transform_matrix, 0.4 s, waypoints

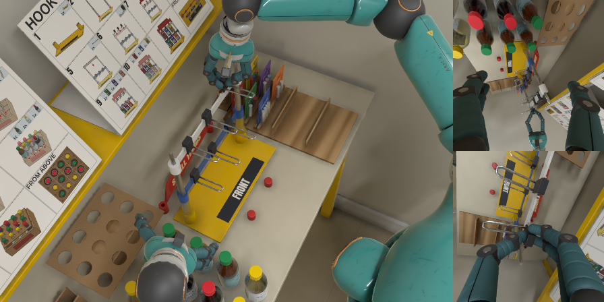R 570 -260 324, 19 5 -98, 91 36 20, 4, tips 0 -11 144, 12 8 145, -12 12 146. L 481 94 303, 36 -54 -76, 93 12 35, 126, tips 0 75 145, 12 -74 147, -12 -74 147. Base. Camera 168 352 1208, 30 -44 -85, -88 -48 -6
right matrix: -0.359 0.913 0.192 0.570 0.933 0.355 0.054 -0.260 -0.019 0.198 -0.980 0.324; gripper: 0.004; thumb: 0.000 -0.011 0.144; index: 0.012 0.008 0.145; middle: -0.012 0.012 0.146
left matrix: 0.096 0.929 0.358 0.481 0.835 0.122 -0.537 0.094 -0.543 0.350 -0.763 0.303; gripper: 0.126; thumb: 0.000 0.075 0.145; index: 0.012 -0.074 0.147; middle: -0.012 -0.074 0.147
base: 0.000 0.000 0.000

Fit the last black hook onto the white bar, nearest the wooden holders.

right matrix: -0.358 0.907 0.223 0.569 0.933 0.359 0.037 -0.258 -0.046 0.222 -0.974 0.317; gripper: 0.000; thumb: 0.000 -0.002 0.141; index: 0.012 0.003 0.143; middle: -0.012 0.001 0.142
left matrix: 0.095 0.929 0.358 0.481 0.835 0.122 -0.537 0.094 -0.543 0.350 -0.763 0.303
